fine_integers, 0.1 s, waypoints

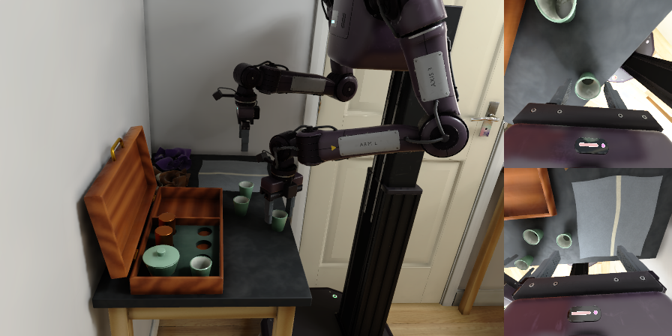R 357 -115 167, 0 0 -100, 0 -100 0, 110. L 269 137 44, 0 0 -100, -87 -50 0, 62. Base. Camera 454 1040 600, -10 -90 -41, -99 8 6
35710,-11518,16714,31409,-3,-32,11000,26868,13714,4416,27179,-15660,14,6161,0,0,0

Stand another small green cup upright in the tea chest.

35729,-11499,16711,31413,-2,-16,11000,26879,13667,4380,27219,-15664,-80,5358,61,-39,7
